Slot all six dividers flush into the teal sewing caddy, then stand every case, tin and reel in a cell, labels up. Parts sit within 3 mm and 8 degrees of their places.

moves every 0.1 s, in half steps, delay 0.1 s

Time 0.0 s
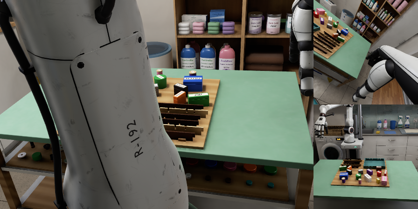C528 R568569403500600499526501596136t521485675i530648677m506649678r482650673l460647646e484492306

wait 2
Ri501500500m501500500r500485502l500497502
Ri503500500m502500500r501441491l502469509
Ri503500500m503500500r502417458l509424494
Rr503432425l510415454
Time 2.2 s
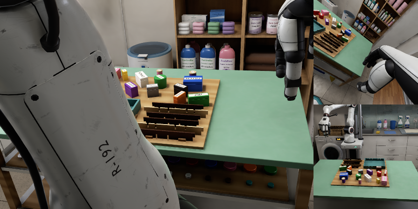C528 R559571397500600500526500596064t522521677i534606678m509607678r486557594l470556585e475494299

R500502500t500510500i500487500m500488500
R500512500t500510500i500487500m500488500e500512500
R500528500t500511500i500493500m500489500e500530500
R500540500t500511500i500495500m500495500e500542500
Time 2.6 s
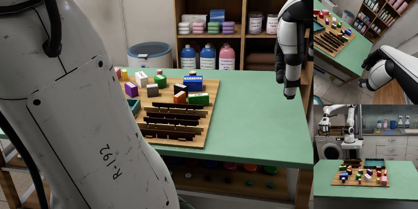C528 R559574397500600500526500596035t522534677i534590679m509591678r486557594l470556585e475497299

R500550500t500503500e500544500
R500552500t500506498i500495498m500496498r499500499l500500499e500542500
R500546500t501514496i499492497m500491497r500500496l500500496e500540500
R499536498t500504500i500501500m500499500r500500501l501500500e499540498
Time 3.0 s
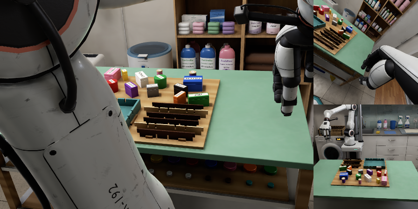C528 R559585397500600500526500596019t522545675i533584677m509585676r486557592l470556583e476507299

R499538498t499500501r500500502l500500501e499540498
R500540500t500499501i500502501m500502501r500501501l500500501e500540500
R500540500t500499501i500501501m500502501r500500501l500500501e500540500
R500538500i500501500e500540500
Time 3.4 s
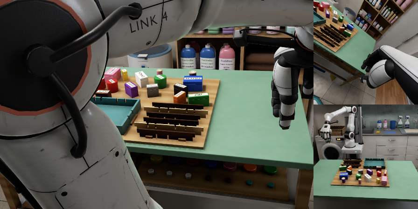C528 R559594397500600500526500596020t522546676i533587678m509587677r486557593l470556584e475515299

R500532500e499540498
R500522500e499536498
hold
hold
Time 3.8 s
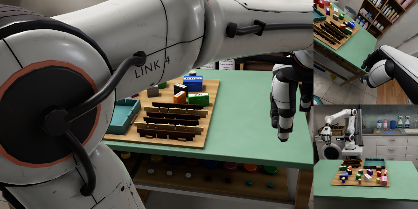C528 R559599397500600500526500596022t521544677i534588678m509588678r486557594l470555585e475523299

R502498499
hold
hold
B501501500
B504507500
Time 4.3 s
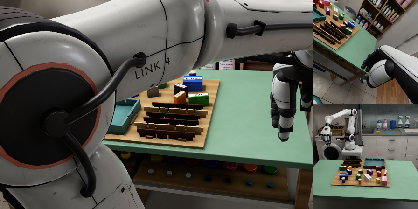C528 R559599397500600500526500596022t521544677i534588678m509588678r486557594l470555585e475522299

B509517501
B516527501
B521536501
B526544501
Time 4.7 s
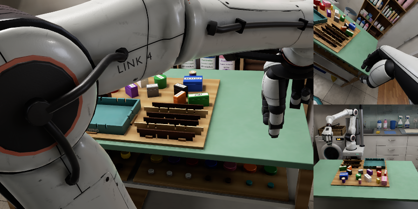C528 R552599404500600501526500596022t521544677i534588678m509588678r486557594l470555585e467522308

B529550502
B531553502
B532555502
B532555502
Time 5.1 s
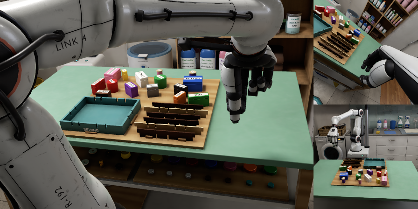C528 R533599423500600500526500597022t521544677i534588678m509588678r486557594l470555585e448522327

B531554502
B529549502
B525543502
B521536501
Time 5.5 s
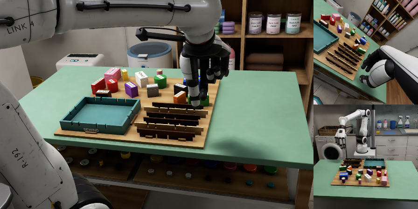C528 R514599442500600500525500597022t521544677i534588678m509588678r486557594l470555585e430522345

B516528501
B510518501
B504507500
hold
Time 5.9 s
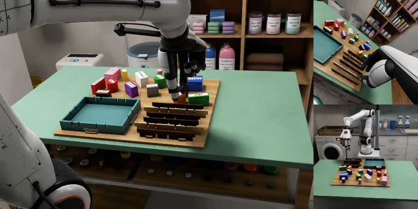C528 R505599451500600500525500597022t521544677i534588678m509588678r486557594l470555585e423522352

hold
hold
hold
R495504504
